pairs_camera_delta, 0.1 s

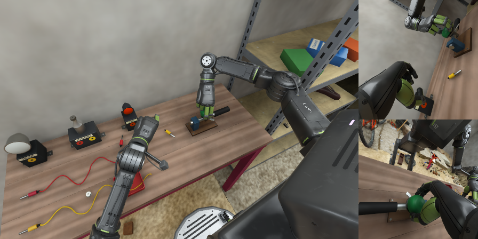R 127 -37 833, -3 62 78, -6 78 -62, 48, tips 15 15 124, 24 78 125, 6 79 125, -10 42 56, -22 42 51. L -120 32 742, -19 -2 98, -43 90 -7, 16, tips 17 -25 107, 17 -69 108, 6 -43 75, -10 -40 66, -21 -39 59. Base. Camera 737, 2 -61 -79

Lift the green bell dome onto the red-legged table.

R: position x=+1 y=-1 z=+0 rotation rx=+1.2 ry=-16.8 rz=-22.2 grip=-15 thumb thumb_x=+1 thumb_y=+22 thumb_z=-4 index index_x=-1 index_y=-10 index_z=-2 middle middle_x=+0 middle_y=-11 middle_z=-3 ring ring_x=+0 ring_y=+0 ring_z=+0 little little_x=+0 little_y=+0 little_z=+0 | L: position x=+0 y=+0 z=+0 thumb thumb_x=+0 thumb_y=+0 thumb_z=+0 index index_x=+0 index_y=-1 index_z=+0 middle middle_x=+0 middle_y=+0 middle_z=+0 ring ring_x=+0 ring_y=+0 ring_z=+0 little little_x=+0 little_y=+0 little_z=+0 | base forward=+0 left=+0 turn_left=+0.0
